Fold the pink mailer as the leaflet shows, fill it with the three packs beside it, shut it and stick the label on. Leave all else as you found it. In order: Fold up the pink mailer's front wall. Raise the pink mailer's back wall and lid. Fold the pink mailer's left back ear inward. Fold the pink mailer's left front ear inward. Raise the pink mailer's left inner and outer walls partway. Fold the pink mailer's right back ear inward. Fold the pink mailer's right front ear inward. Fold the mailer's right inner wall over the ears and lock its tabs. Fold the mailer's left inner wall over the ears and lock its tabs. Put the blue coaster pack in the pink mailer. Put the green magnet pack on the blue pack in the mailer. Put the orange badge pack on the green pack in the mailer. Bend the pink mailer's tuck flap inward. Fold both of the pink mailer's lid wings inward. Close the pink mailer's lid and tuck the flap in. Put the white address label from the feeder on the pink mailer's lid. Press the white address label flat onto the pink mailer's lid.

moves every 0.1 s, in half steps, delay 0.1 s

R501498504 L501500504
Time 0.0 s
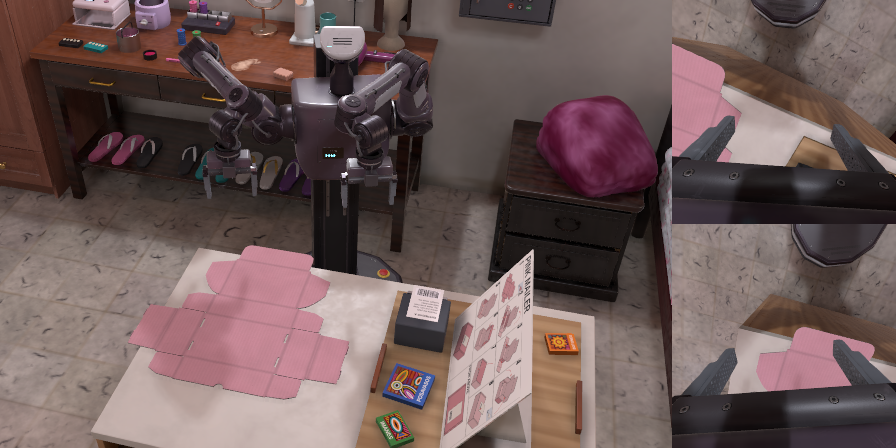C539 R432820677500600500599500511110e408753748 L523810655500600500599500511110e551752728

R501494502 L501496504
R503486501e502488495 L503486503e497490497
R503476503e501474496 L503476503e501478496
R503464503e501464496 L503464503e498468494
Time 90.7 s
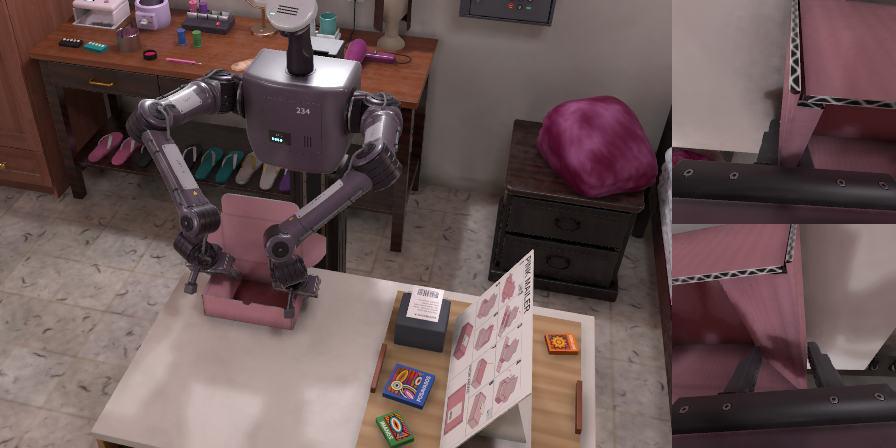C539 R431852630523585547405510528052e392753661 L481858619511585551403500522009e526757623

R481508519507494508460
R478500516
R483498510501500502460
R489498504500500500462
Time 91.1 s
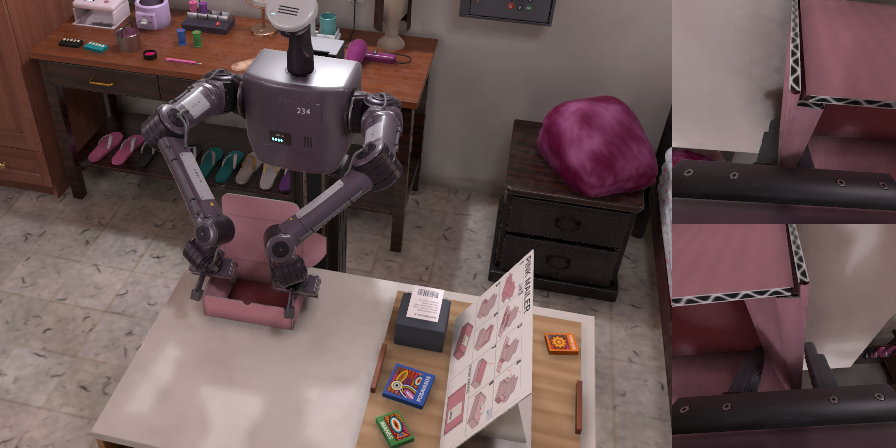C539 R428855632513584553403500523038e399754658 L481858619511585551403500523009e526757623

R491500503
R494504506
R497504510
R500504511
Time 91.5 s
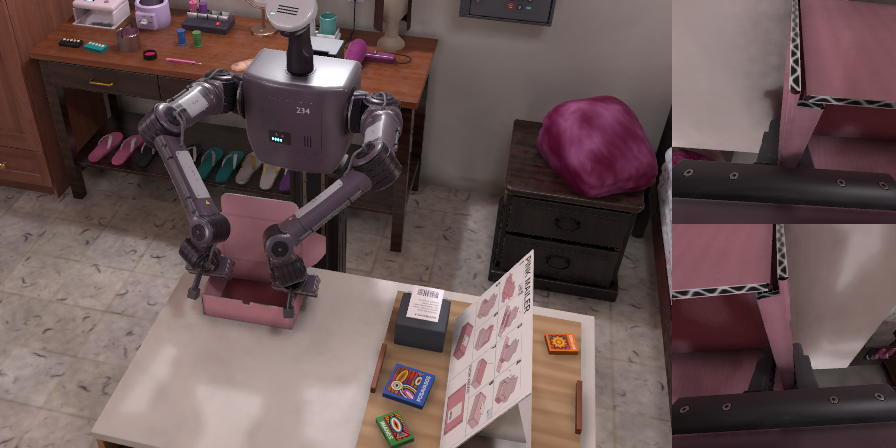C539 R427854633514584552403502523018e397754659 L481858620511585551403500522009e525757623

hold
hold
hold
R504506505500500500500
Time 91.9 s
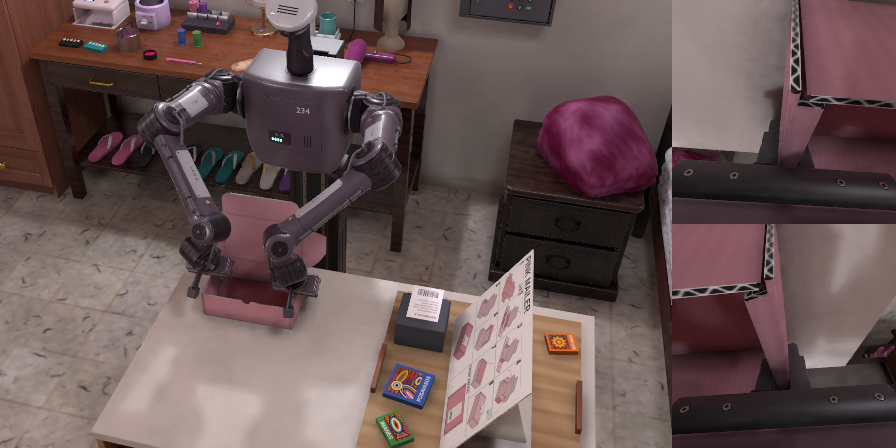C539 R426854634513584553403500523009e397753659 L481858620512585551403500523009e525757623

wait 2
R501516504500500500506
R501524504
R500534506502498499500
R501542508506498498500
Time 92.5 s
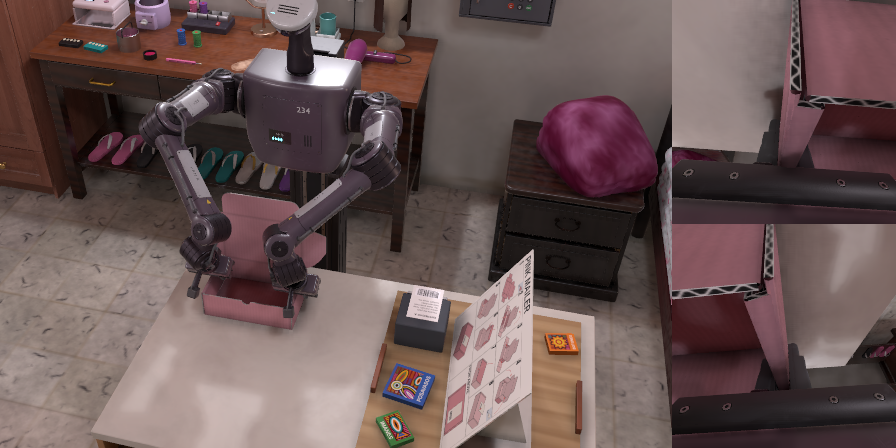C539 R426854634512584553403500523009e398754658 L481858620512585551403500523009e525757623

R501546510508500497506
R501544510509500497500
R502542512510498499500
R502544512514500497500
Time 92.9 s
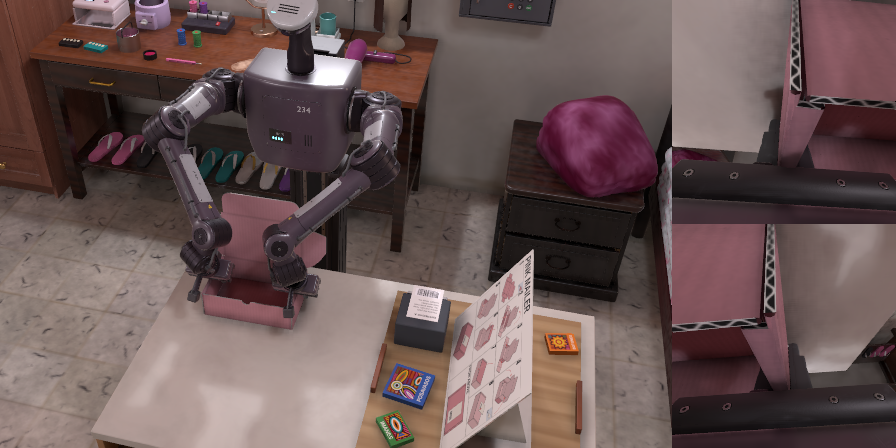C539 R426857634513583554403500523010e399756657 L481858620512585551403500523009e524757623

hold
R499502496500500500500 L499502496500500500500
hold
hold
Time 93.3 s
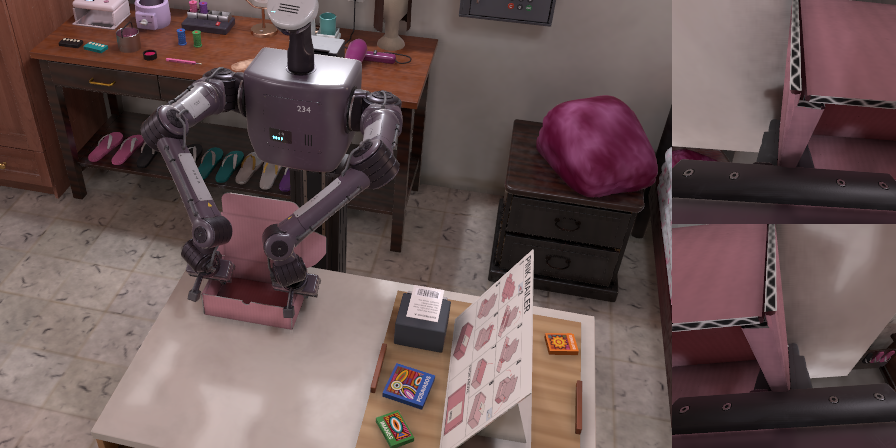C539 R426858632511586549403500523010e397756658 L481858619511586550403500523010e524757623

hold
hold
L507510519509502497507
L508518529516502497500
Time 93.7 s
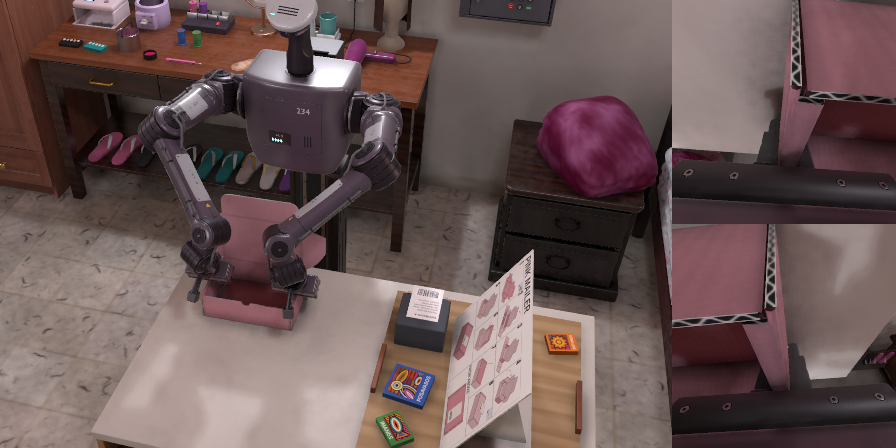C539 R426858632511586550403499523009e397755658 L481858619511586550403500523009e525757623

L509524531520502495500
L508530527520502495500
L509536524518502496500
L509538524520502497500
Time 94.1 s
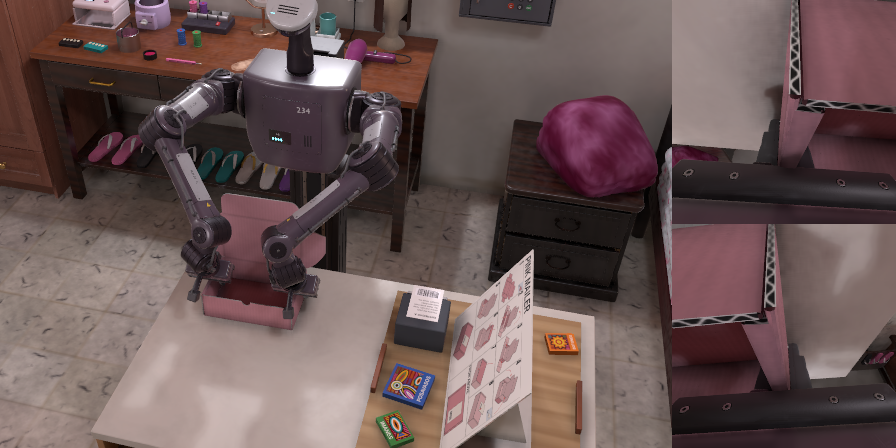C539 R426858632511586550402499522009e397755658 L481857620512584553403500522010e523758623

L509540524
L509542524
hold
R499502498500500500500 L499502498500500500500
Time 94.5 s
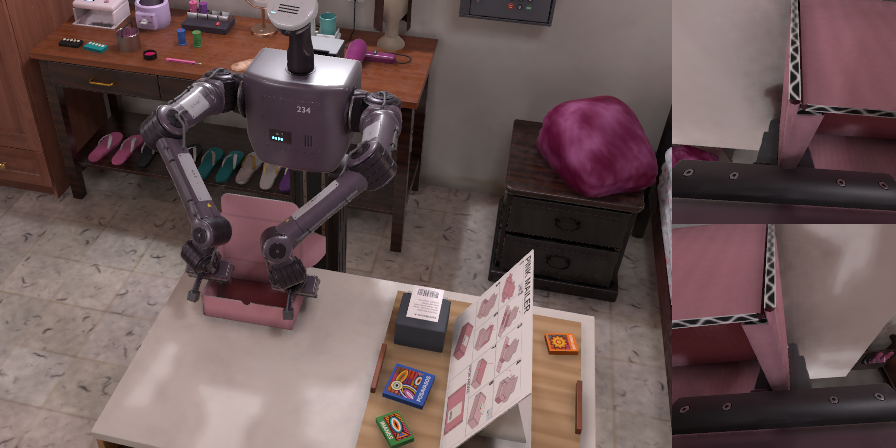C539 R426858632511586550403499522009e398756658 L481857620512584553403500523010e522758623

hold
hold
L500502506
hold
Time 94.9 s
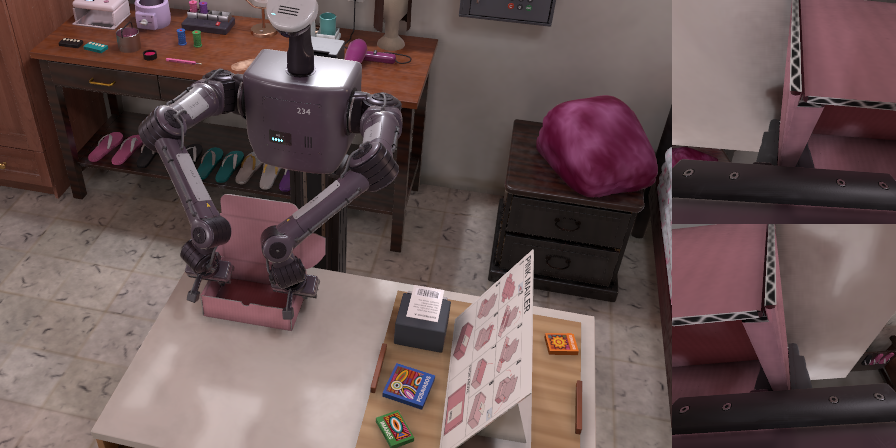C539 R426858631511586549403499522009e397755658 L481857619512585552403500522010e524757623

R499500504502500499515 L500502506504500501515
hold
hold
hold
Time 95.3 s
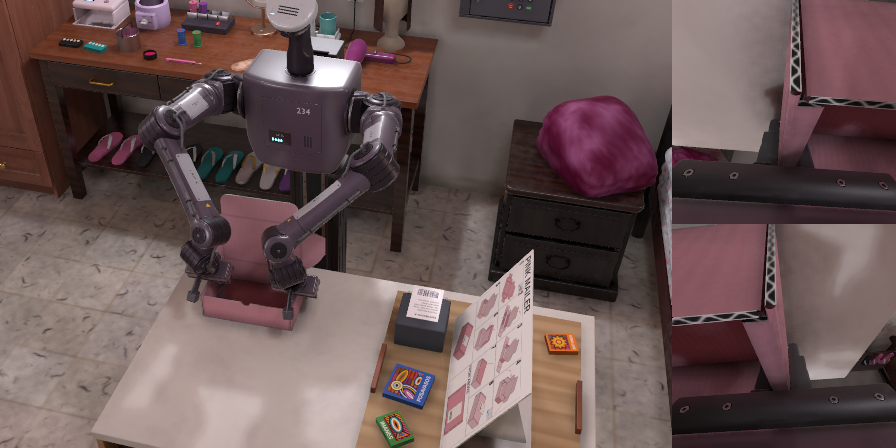C539 R426858631511586550402499522009e397755658 L481857619512585552403500522010e524757623

hold
R501502504
R502502506
R503494508506500498500 L503496508504500499500
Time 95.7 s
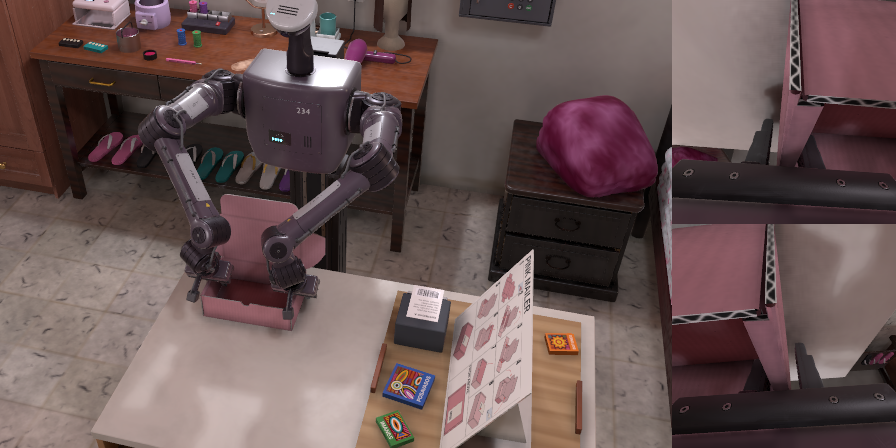C539 R425858631511586550403499522024e397755658 L480857619511584552403499522025e524757623

R503482509508500497506 L503486508502500499506
R500466494492500501500 L499470492488500502500
R495450474472500506500 L495452474470500506500
R492440465460500508500 L492440465460500508500
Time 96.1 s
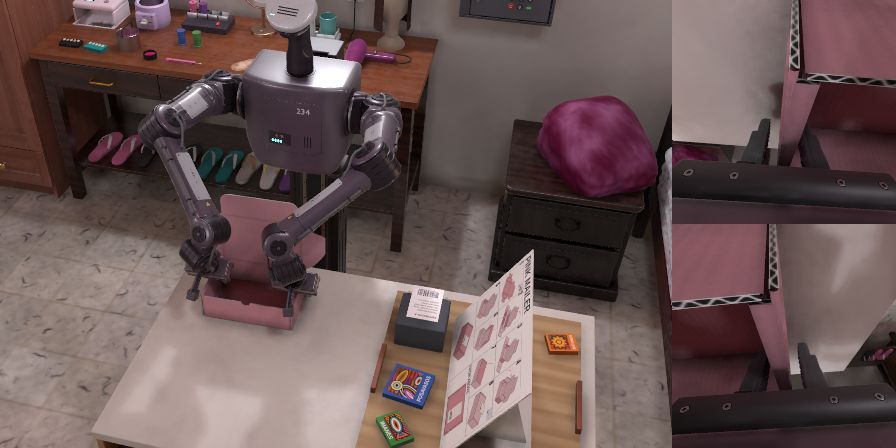C539 R426854631511586550402500522030e396753659 L480854619511586550403500522031e526755623

R488436462458500508500 L492438460458500508505
R478440463463500509500 L503440456463500509500
R461448469465500508500 L520448455465500508515
R433468490471502508500 L550468463470502504500
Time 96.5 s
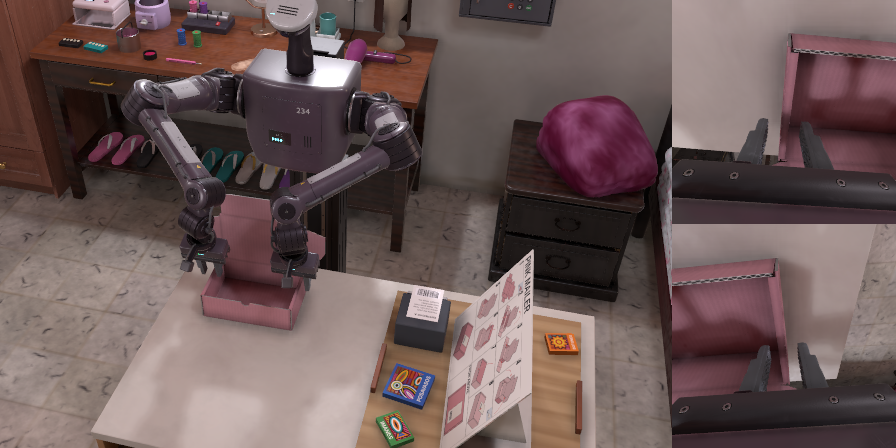C539 R422840623505597522402500522030e386741668 L479841610505597522403500523036e538744626

R407484512476502509500 L580486474473504503516
R394494525478502510500 L594494479475502502500e590490532
R396494531480502509500e429510574 L597496480477502502516e587494537
R406492540480502509500 L595494485477504502500e587504541
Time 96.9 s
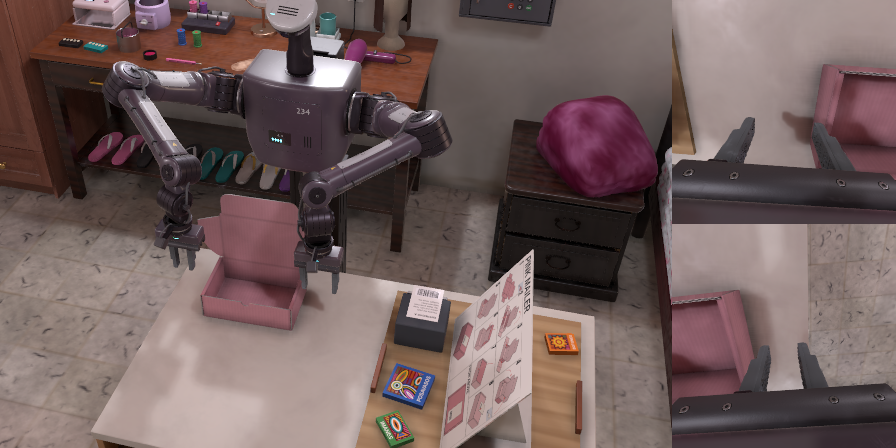C539 R403836623498600502403497524030e371737683 L495836602502600501403501524065e557740632

R421490552478502510500 L592492495477502502516e590512549
R444486569478502510500 L586488514477502502500e589516559
R463480586480502509500 L577482536477502502516e586526567
R476478600480502509500 L567476557477502502500e584542576
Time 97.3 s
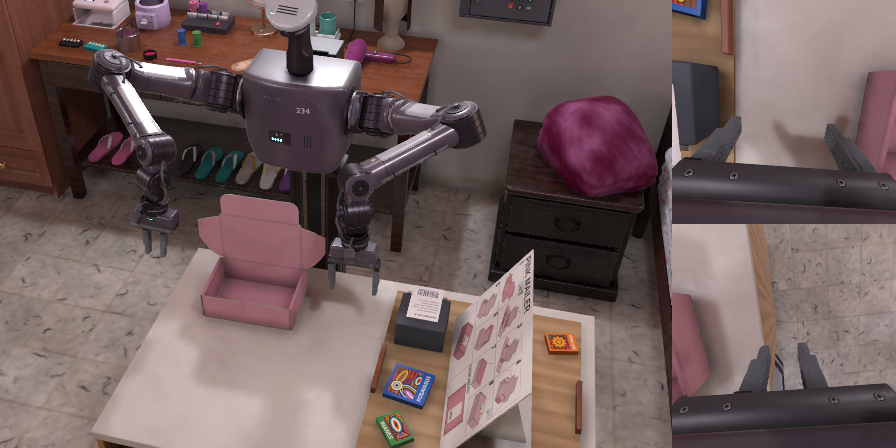C539 R386833634491598485404495526030e357741706 L515834601499599483403504526095e578742644

R488478598480502509500 L554474563479502501500e579554578
R496488559489502504500 L530484542487502500500e542538547
R498498518 Le507510508
hold
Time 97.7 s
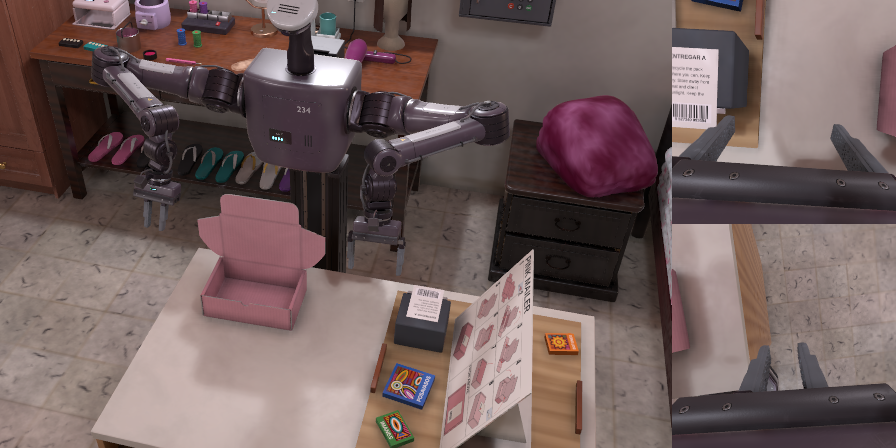C539 R383829653485595471404494528030e350752730 L527829613497595468404506527110e595752660

hold
hold
R503496508498500501500
L503496509
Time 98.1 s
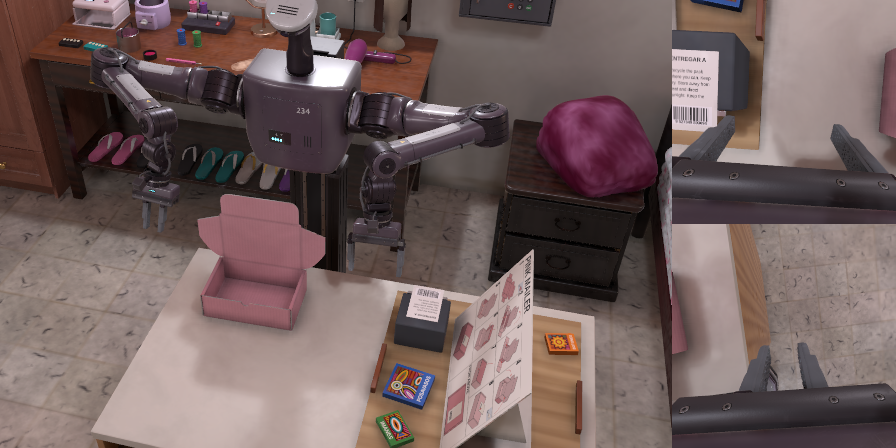C539 R382830652485595473404493528030e350752730 L526830611498595469404507527110e595752660

L503496508
L504496505
hold
L501498504
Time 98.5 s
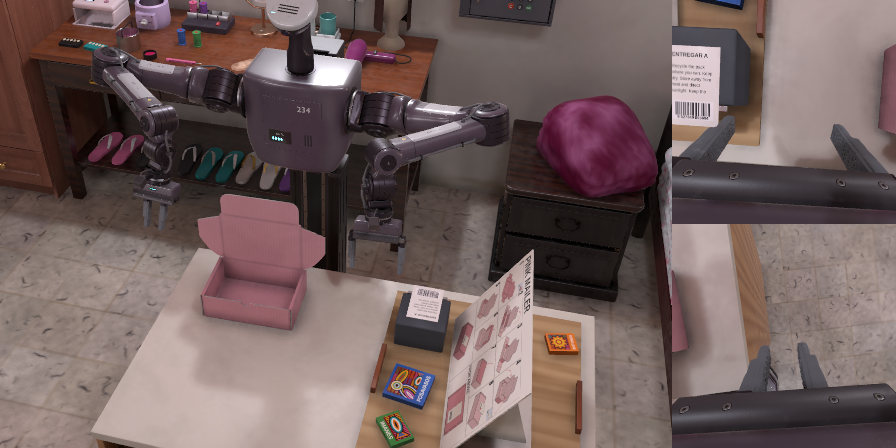C539 R382829653485595472404493528030e350752730 L527829613498595469404506527110e596753661

hold
hold
hold
L501500502 B499504495
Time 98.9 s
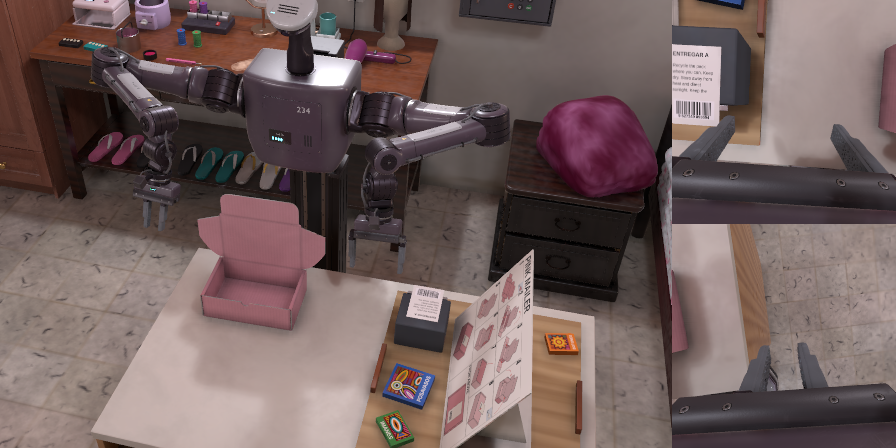C539 R382829653485595472404493528030e350752730 L527829613498595469404506527110e596753661

B497514485
B494525472
B492535461
B490544451
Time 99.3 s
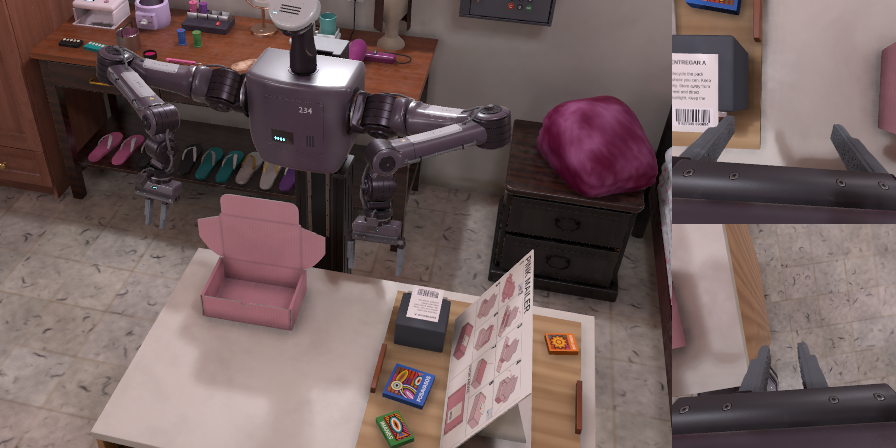C539 R384830657484595473406494533030e356752736 L526829611497595469405507531110e598753655

B489551443
B488556437
B488559433
B488560432
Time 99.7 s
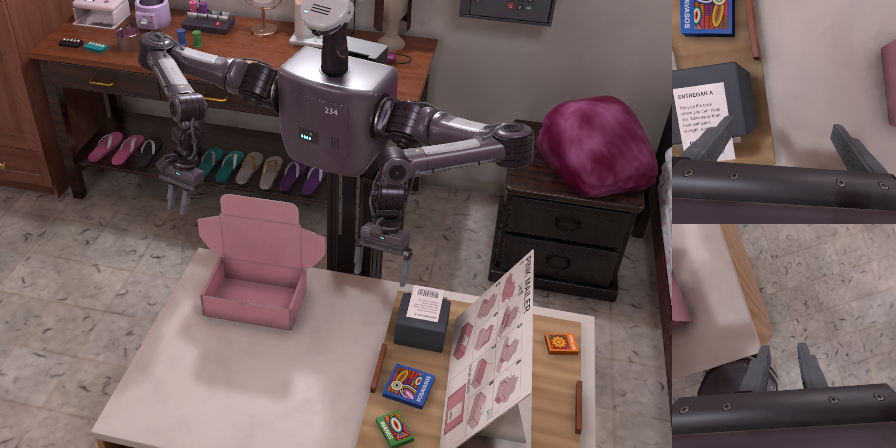C539 R397829673479595476413493548030e382752755 L529829603491595470412506547110e607753634

B489559433
B489555437
B490550444
B491542452
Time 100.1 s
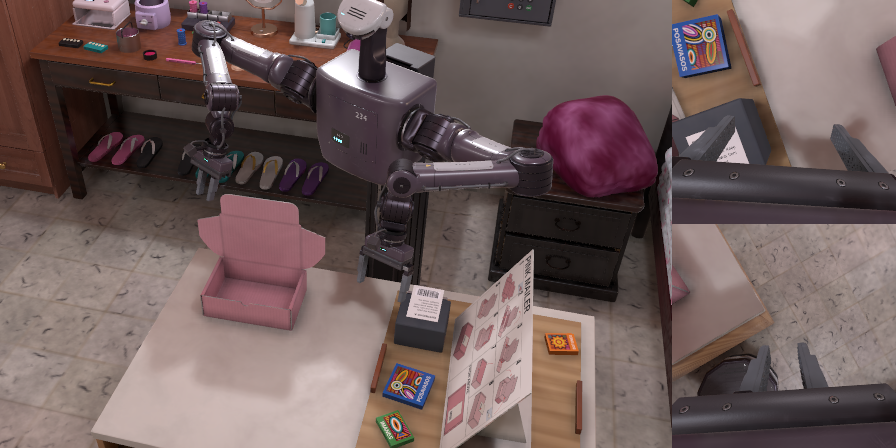C539 R414829688475595481424493565030e416752772 L529829592485595473423506564110e611753607

B493533462
B494523473
B497513485
hold
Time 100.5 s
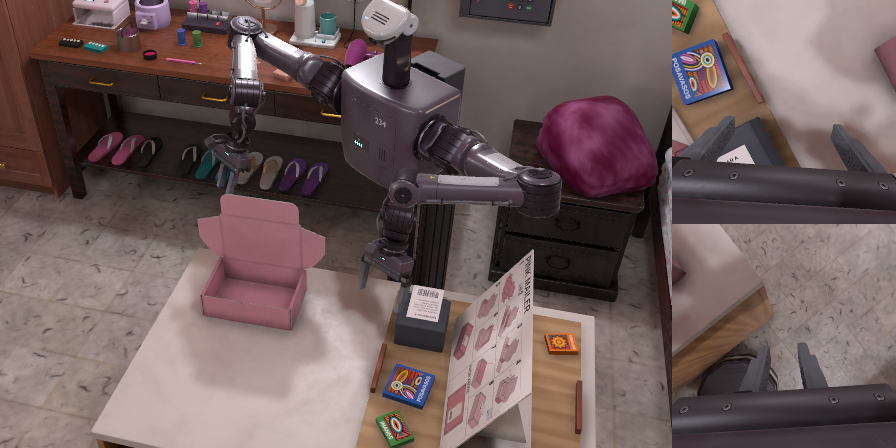C539 R425829696472595484433493574030e438752779 L528829586482595475432506573110e610752591

hold
hold
hold
hold
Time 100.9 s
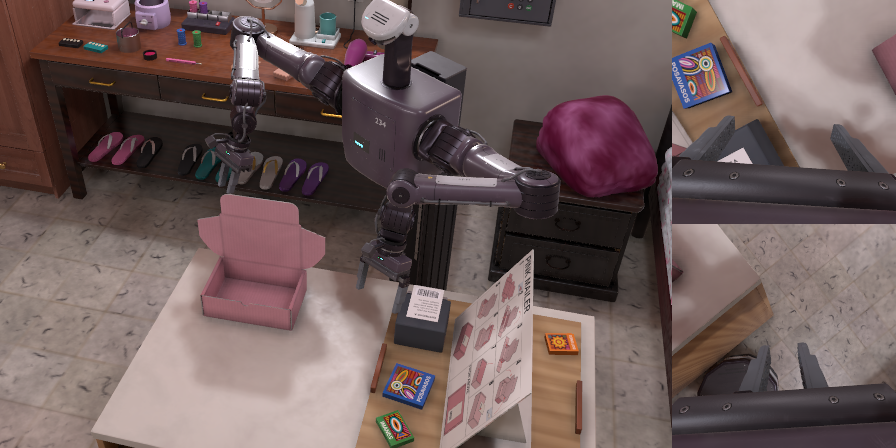C539 R425830696473595484434493575030e439752779 L527829586482595475433507574110e610753590

hold
hold
hold
hold
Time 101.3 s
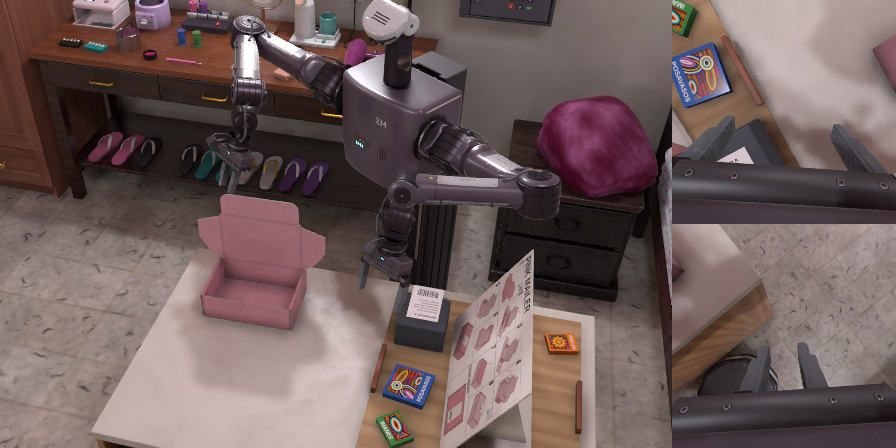C539 R426829696472595484434493575030e439752779 L527829586482595475432506573110e611753590

L501500449494530489500
L501500396489558481500e494512496
L502502376489566476500
L503504378489568476500
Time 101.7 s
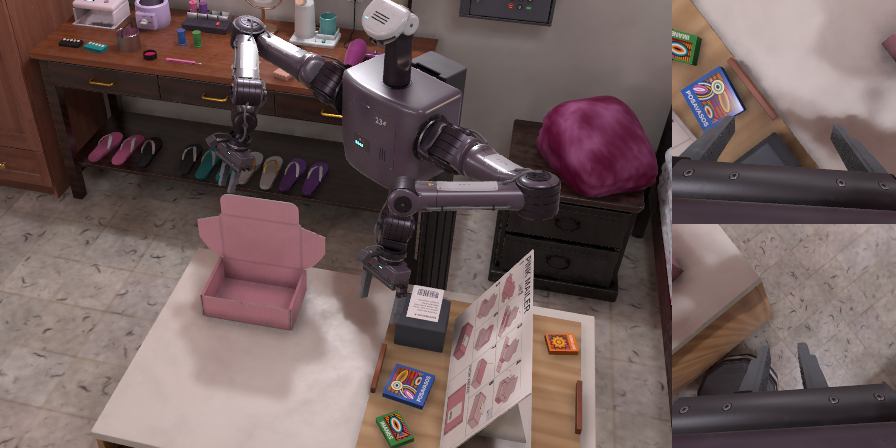C539 R425829697473595484434493575030e439752779 L527829575484595475451514586110e611754590

L513506389489570476500e480498490
L530512406491570476500e485502493
L559524434497570473500e508522499
L581540458502564476500
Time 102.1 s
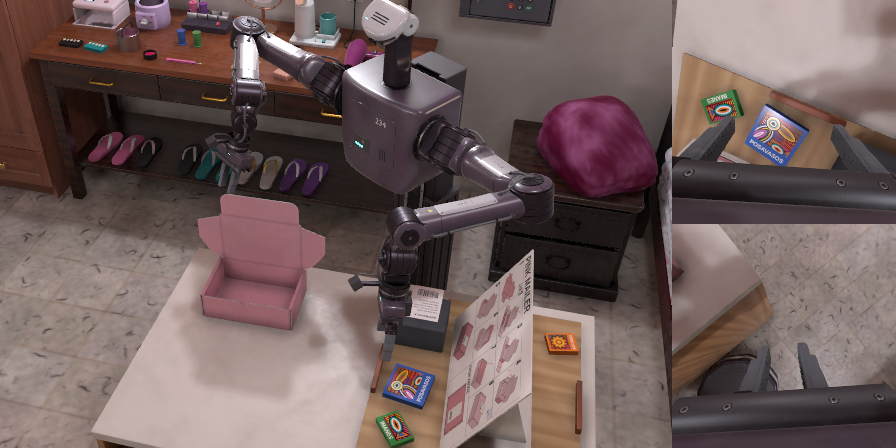C539 R425830696473595484434493575030e439752779 L530832550489596476505524597110e607754588

L563560480513542483500
L531568493519522487500
L508544499513508493500
L501512502
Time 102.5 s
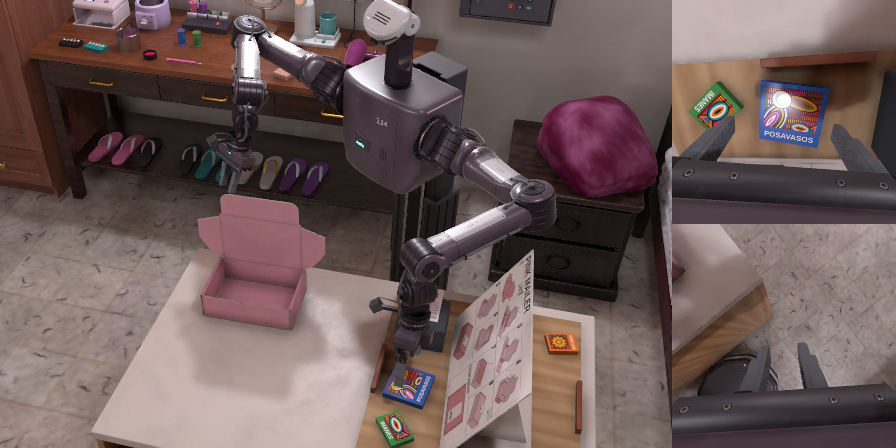C539 R426829696472595484434493575030e439752779 L542844543496599488540513591110e607758587

L499496504500500500500
hold
hold
hold
